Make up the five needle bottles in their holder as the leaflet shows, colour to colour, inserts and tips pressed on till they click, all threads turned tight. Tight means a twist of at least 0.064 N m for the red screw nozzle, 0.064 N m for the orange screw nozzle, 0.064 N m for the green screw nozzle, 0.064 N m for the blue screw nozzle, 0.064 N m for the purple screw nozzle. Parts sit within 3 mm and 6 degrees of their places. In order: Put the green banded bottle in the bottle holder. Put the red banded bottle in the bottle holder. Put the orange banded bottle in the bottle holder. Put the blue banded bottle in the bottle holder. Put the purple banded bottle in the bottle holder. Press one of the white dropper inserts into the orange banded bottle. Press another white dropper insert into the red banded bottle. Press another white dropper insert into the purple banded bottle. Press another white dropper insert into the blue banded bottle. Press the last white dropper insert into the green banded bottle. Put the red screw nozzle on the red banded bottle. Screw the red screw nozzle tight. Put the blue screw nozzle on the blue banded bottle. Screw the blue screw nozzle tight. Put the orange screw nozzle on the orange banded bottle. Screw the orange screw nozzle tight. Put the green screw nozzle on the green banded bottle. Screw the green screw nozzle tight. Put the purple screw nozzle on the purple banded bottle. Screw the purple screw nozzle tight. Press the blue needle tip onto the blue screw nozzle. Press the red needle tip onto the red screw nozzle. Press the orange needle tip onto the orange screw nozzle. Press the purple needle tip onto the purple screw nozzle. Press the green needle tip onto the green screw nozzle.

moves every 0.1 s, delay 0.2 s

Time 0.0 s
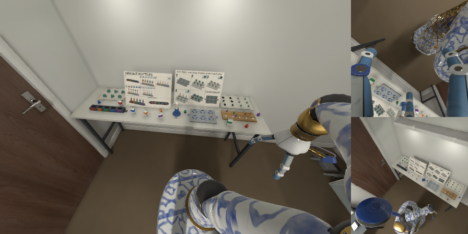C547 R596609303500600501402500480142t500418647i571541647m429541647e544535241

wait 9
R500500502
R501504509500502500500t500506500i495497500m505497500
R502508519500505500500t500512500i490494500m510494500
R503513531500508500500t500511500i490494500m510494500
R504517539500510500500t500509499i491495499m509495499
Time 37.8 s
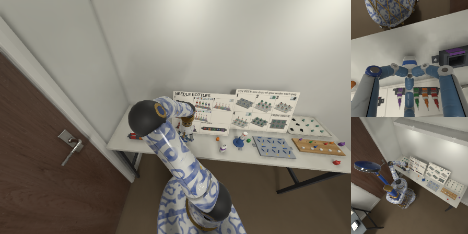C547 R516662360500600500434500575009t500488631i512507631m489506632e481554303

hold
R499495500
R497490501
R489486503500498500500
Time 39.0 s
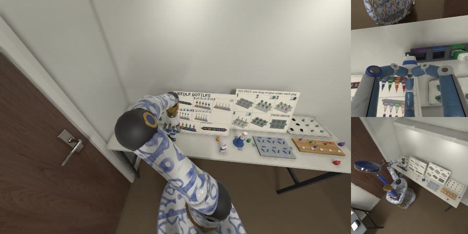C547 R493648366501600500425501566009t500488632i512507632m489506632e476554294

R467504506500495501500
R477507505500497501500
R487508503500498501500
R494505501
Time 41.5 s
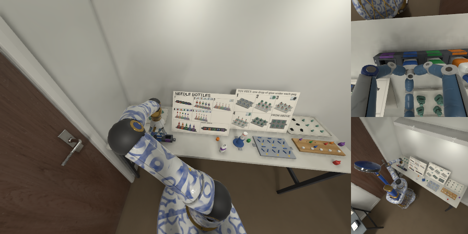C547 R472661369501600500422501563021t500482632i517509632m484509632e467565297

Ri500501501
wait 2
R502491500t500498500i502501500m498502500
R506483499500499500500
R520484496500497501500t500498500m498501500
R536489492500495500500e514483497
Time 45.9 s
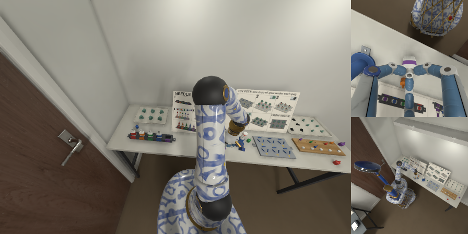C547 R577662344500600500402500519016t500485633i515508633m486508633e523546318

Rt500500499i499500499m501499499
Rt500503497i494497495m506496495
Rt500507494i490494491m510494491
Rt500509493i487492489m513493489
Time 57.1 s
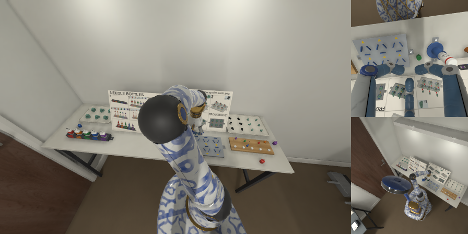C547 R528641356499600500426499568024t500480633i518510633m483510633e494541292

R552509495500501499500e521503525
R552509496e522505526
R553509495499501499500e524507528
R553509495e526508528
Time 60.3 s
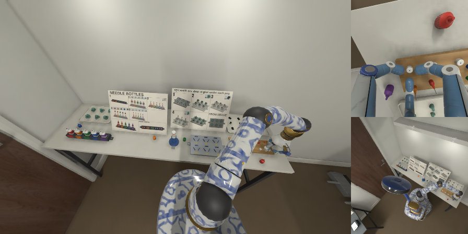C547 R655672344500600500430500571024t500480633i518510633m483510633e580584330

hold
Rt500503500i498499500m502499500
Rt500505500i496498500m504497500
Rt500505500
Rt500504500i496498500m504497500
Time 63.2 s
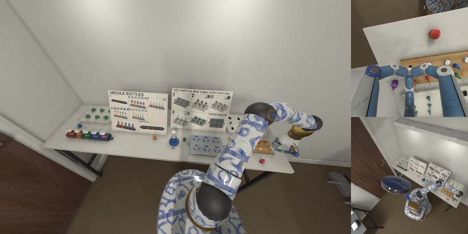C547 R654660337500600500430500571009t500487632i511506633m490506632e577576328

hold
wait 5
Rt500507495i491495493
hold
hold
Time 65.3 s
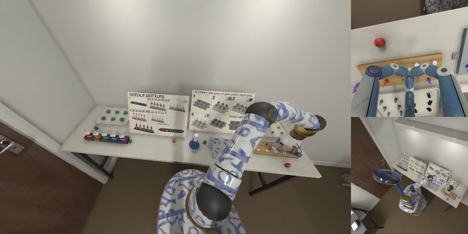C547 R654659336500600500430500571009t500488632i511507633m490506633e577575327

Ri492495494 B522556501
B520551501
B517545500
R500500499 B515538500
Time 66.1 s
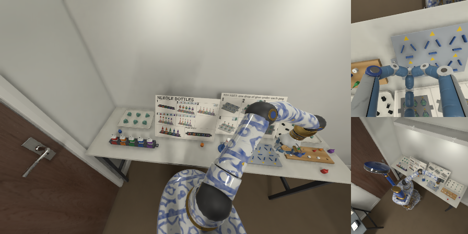C547 R654659336500600500430500571009t500488632i511507633m490506633e578575327

hold
hold
R498499500
R491496499
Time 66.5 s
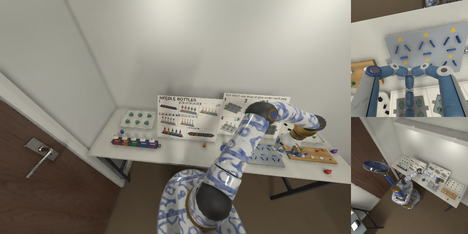C547 R654659336500600500430500571009t500488632i511507633m490506633e577575327

R481493498
R469489498
R460486498
R453483497499500500500e459471500
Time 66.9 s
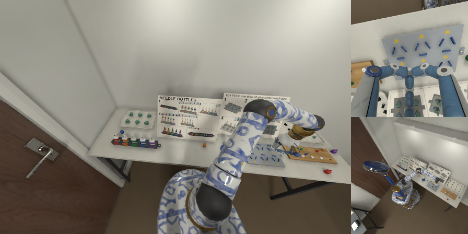C547 R650658336500600500430500571009t500488632i511507633m490506633e573571327

R449483496e455471497
R449483497e456471491
R449483497e457472486
R448482497e457474481
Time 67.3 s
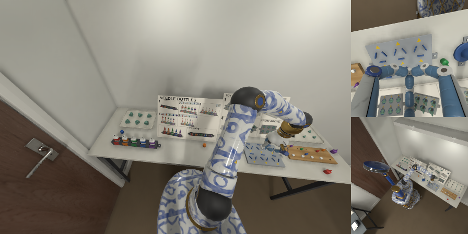C547 R630651334501600500430500572009t500488632i511507633m490506633e556558326

R448483497499500500500e457476477
R448484498e459478473
R447486499e462480469
R447489501e465483468
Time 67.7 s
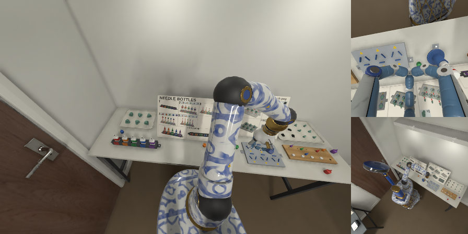C547 R607644333501600501430500572009t500488632i511507633m490506633e536545318

R447491503e467487468
R447494505e467492470
R446496506499500500500e466497474
R446498507e464501479
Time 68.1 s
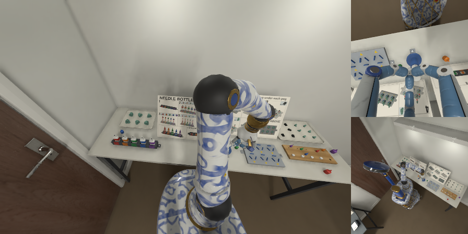C547 R583640334500600501430500572009t500488632i511507633m490506633e519537303

R446500508e463505483
R447501509500500501500e464508484
R447501509e465509483
R446501508e467510482
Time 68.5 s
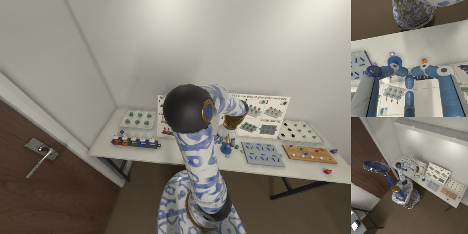C547 R556640337501600500430501572009t500488632i511507633m490506633e499539291

R446500508e469511481
R446501509e472512481
R446501509e476513481
R446501509e478513482
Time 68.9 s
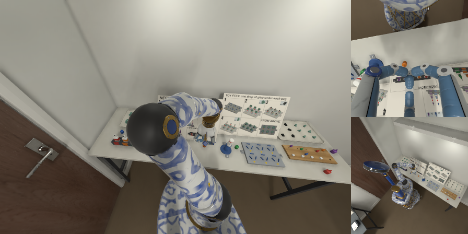C547 R536640340501600499430501572009t500488632i511507633m490506633e487543285

R446501509e480513484
R445502508e482513486
R445502508e484513488
R446501509e485513491
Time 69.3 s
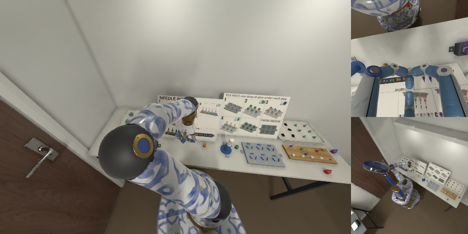C547 R512641344501600499430501572009t500488632i511507633m490506633e476549277

R446501509e485513493
R446502509e486514495
R446503509e486515498
R446503509e487516501
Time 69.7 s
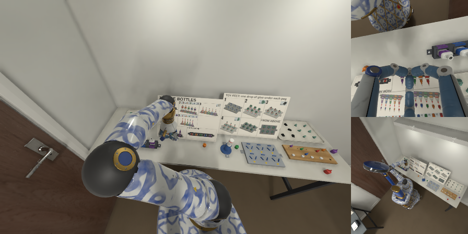C547 R488641348501600499430501572009t500488632i511507633m490506633e469556273

R446503510e487517504
R446504510e487518507
R446506510e488518510
R446507510500500502500e488519512
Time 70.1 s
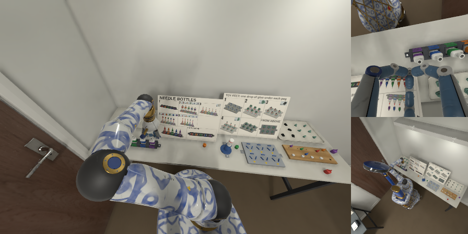C547 R462642352501600500430501572009t500488632i511507633m490506633e461565274

R446506511e489521515
R447507511e490522518
R448508510e492522520
R453508509e493521522
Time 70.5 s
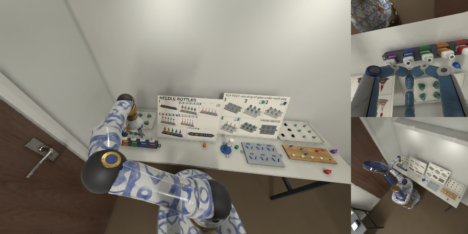C547 R441644357501600500430501572009t500488632i511507633m490506633e457572278

R460508508e495519521
R470510506500500502500e497516516
R480510504e498512512
R490506502e499506506
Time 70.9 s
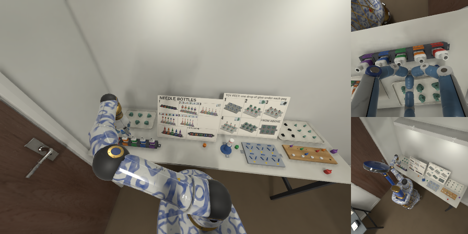C547 R420647361501600500430501572009t500488632i511507633m490506633e454582288

R497502501500499501500e499503502
hold
R500500500
R500501500
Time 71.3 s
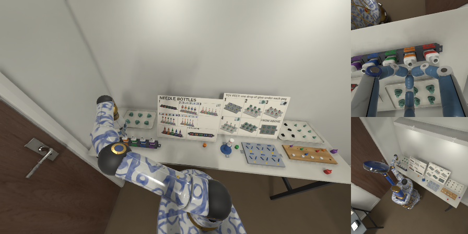C547 R415650362500600500430500571009t500488632i511507633m490506633e453586291

R500505499
R499510499
R499512499
R500510499
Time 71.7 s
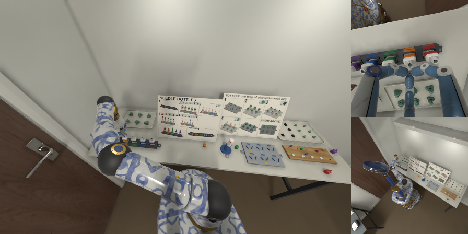C547 R415652362500600500430500571009t500488632i511507633m490506633e453587290

R501506500
hold
R500500500
hold
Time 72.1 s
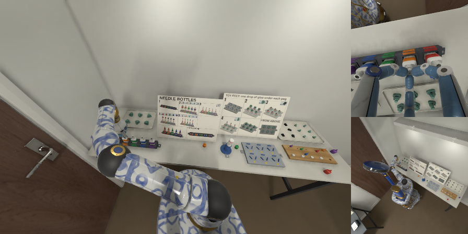C547 R415655362500600500430500571009t500488632i511507633m490506633e452588290

hold
hold
R500502500t500512491i485491487m515492488
R500504500t500518486i478486478m522488479
R500506500t500519484i475485474m524487476
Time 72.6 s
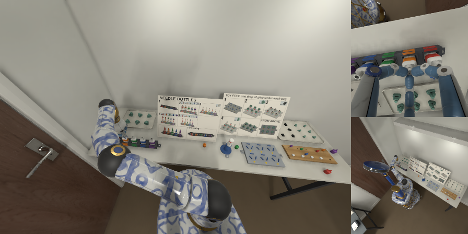C547 R415655362500600500430500571009t500488632i511507633m490506633e452588290

R500508500
R500509500t500519484
R500510500t500519485i475485475m524486475
R500511500
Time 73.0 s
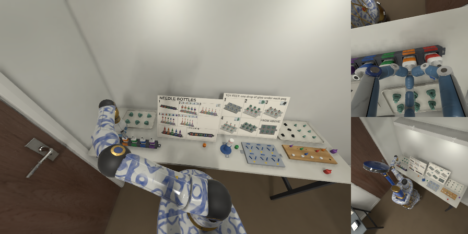C547 R414656362500600500430499571009t500488632i511507632m490506632e452588291

hold
hold
R500504500
R500498500
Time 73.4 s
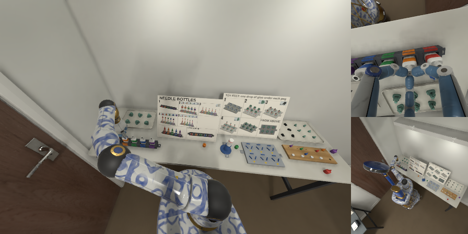C547 R414656362499600501430499571009t500488632i511507632m490506632e452588291

R500494501
R501492500
R501495500
R500498500
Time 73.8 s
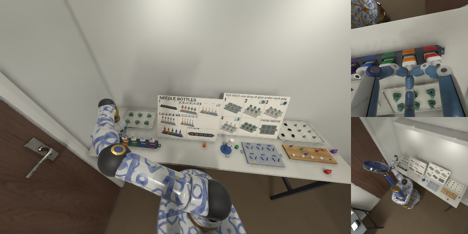C547 R415654362500600500430500571009t500488632i511507633m490506632e453587290

hold
hold
R500503500500499500500
R500505500500498500500
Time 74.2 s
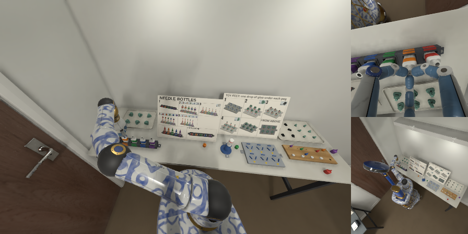C547 R415653361500600500430500571008t500488632i511507633m490506632e453586290

R500505500
R501504500t500515488i480488482m520488482
Rt500505497i492495495m508496495
R500501500t500499500i500500501m499500500
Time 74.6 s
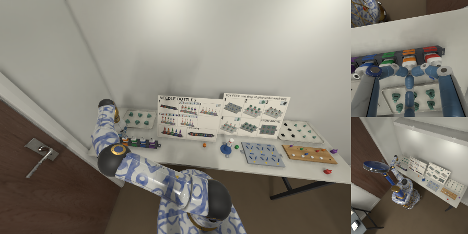C547 R415655361500600500429500570008t500488632i511507633m490506632e453587290

Ri501501500m499501500
Rt500498500i502501500m498501500
Rt500497500i503502500m497502500
Rt500493500i506503500m494503500
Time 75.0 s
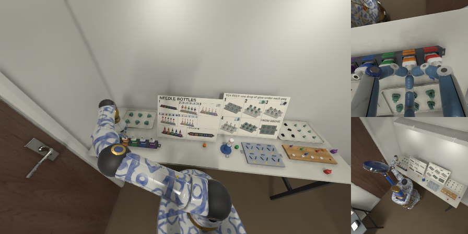C547 R415656361500600500429500570010t500487632i512507633m489507632e453587290

Ri506503500m494503500
Ri504502500
Rm498501500
hold
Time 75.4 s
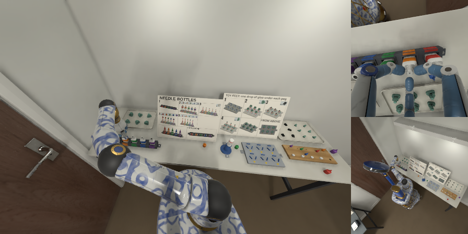C547 R415656361500600500429500570022t500481632i517510633m484509632e453587290

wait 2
R500493500500498500500
R500486500500495500500e501497500
R500484500500493500500
R500486500500493500500
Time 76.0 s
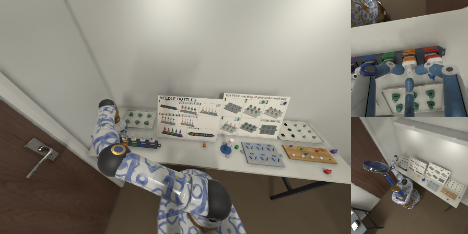C547 R415655361500600500428500569024t500480632i518510633m483510632e453587290

R501492500499495500500
R500497500
R499500500500500500500
R500500500
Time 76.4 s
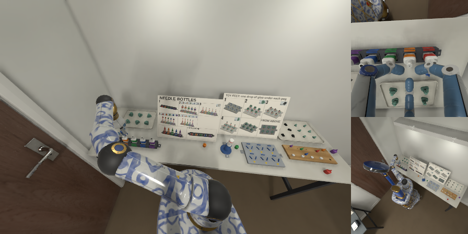C547 R415649362500600500421500562024t500480632i518510633m483510632e454585291

hold
B498496500
B495488500
B492480500
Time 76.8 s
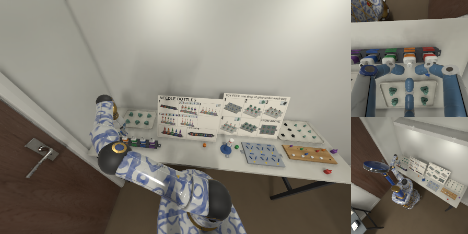C547 R415649362500600500421500562024t500480632i518510633m483510632e455585291

B488472500
B485465500
B483459500
B481455500
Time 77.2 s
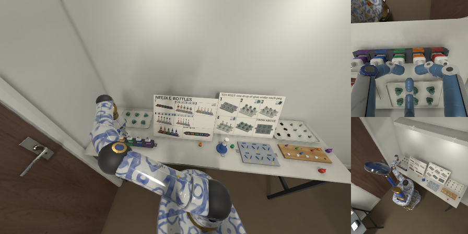C547 R415649361500600500421500562024t500480632i518510633m483510632e454584291

B480451500
B479449500
B478449500
B479450500
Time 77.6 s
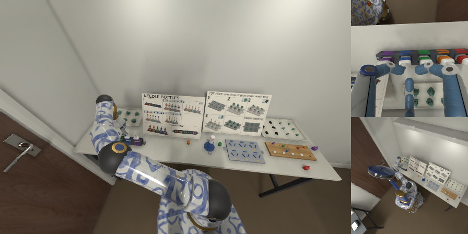C547 R415649362500600500421500562024t500480632i518510633m483510632e454585291

B480452500
B481455499
B483460500
B486467500
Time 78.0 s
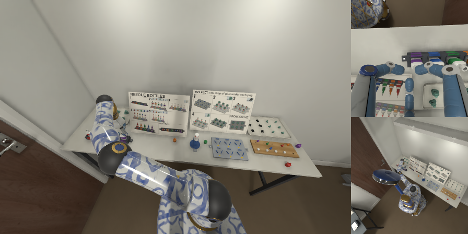C547 R415649362500600500421500562024t500480632i518510633m483510632e456585290

B489474500
B493482500
B496490500
hold
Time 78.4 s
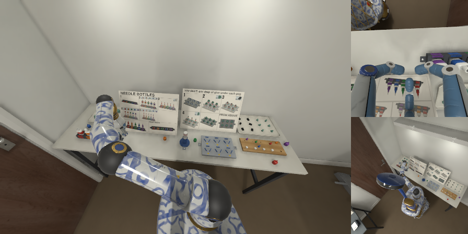C547 R415649362500600500421500562024t500480632i518510633m483510632e454585291

hold
hold
hold
hold
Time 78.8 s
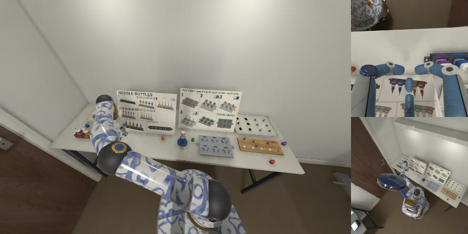C547 R415649362500600500421500562024t500480632i518510633m483510632e454584291

hold
R510498499
R521497498500499500500
R532495497
R541494497500498500500e505481482
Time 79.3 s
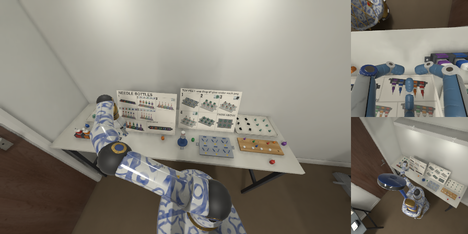C547 R416649361500600500421500562024t500480632i518510633m483510632e454583290

R548493496e506481482
R552493495500498499500
R553492495500498499500
R553492495500498499500e511480491
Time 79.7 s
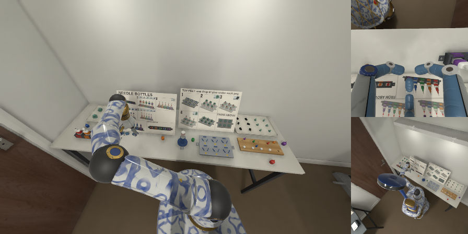C547 R434647360499600500420499560024t500480632i518510633m483510632e456575283

R554493496500498498500e511483493
R553493496500497498500e512482496
R553492496e513482498
R553492496500498499500e514482500
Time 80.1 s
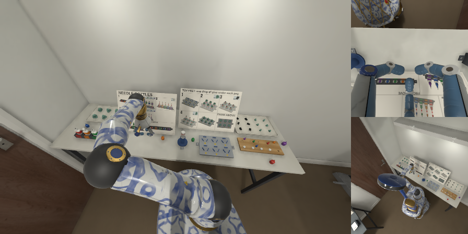C547 R457644357499600500418499557024t500480632i518510633m483510632e462565279

R553493496500498499500e515483502
R554493496500498499500e516484504
R554493496500498498500e516485506
R553493496500498498500e517486508
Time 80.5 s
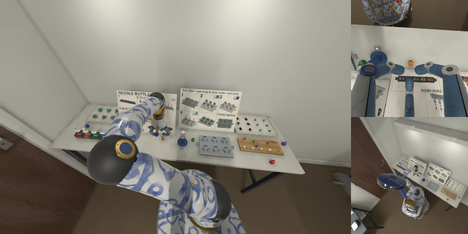C547 R481642355499600500416499554024t500480632i518510633m483510632e468557279

R554495496500498499500e517486511
R554498496500498499500e518488514
R554500497500498499500e519489516
R554502497500498499500e521490519
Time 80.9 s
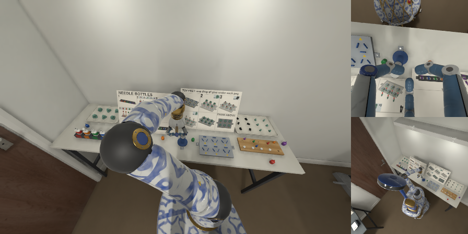C547 R505640352499600500414499551024t500480632i518510633m483510632e477549282

R555503497500498499500e522491522
R554505497500498499500e524493523
R554507498500498499500e526494525
R554507498e527496527
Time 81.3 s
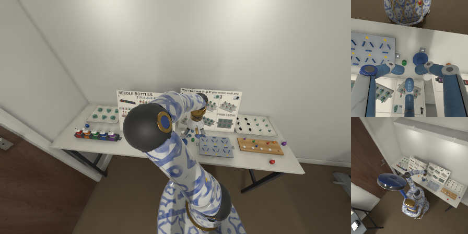C547 R528641350499600500412499548024t500480632i518510633m483510632e487544290

R554508498500498499500e528498527
R554508497e529501528
R554508498500498499500e530504529
R554509498500498499500e531506529
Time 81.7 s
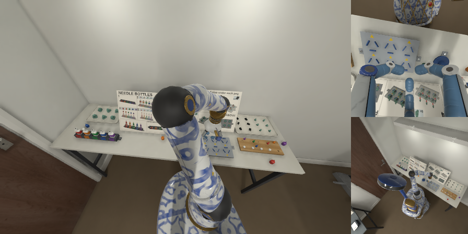C547 R552645349499600500411499545024t500480632i518510633m483510632e500542302

R554510498500498499500e532509529
R554510497501498499500e534511528
R554510498501498499500e536513525
R553510498501498499500e538515523
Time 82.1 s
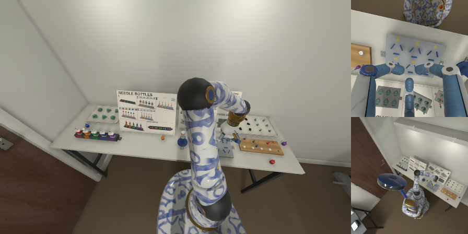C547 R575649348499600499409499542024t500480632i518510633m483510632e514545316

R553509498501498500500e539516521
R553509497500498500500e541518518
R553510498501498499500e541520515
R553510498501498499500e542521512
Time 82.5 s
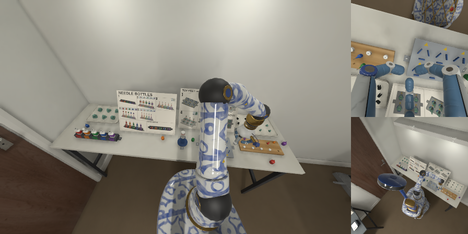C547 R599653346499600500408499539024t500480632i518510633m483510632e532552326

R553510497501498499500e543522509
R553510498501498499500e543524505
R553511498501498499500e544526502
R552511497501498499500e543527499
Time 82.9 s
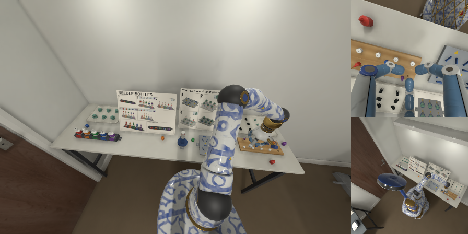C547 R622657345499600499407499536024t500480632i518510633m483510632e550562332

R547511498501498499500e540526496
R540511499e534524494
R529511499502499499500e525520495
R518511499
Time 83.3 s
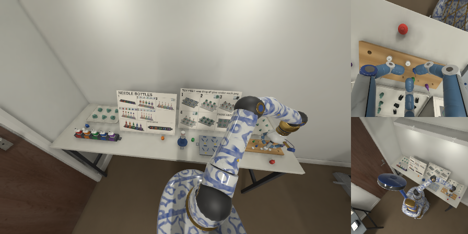C547 R646662344499600499405500532024t500480632i518510633m483510632e573577331

R509506500
R503502501
hold
R500500500500500500500
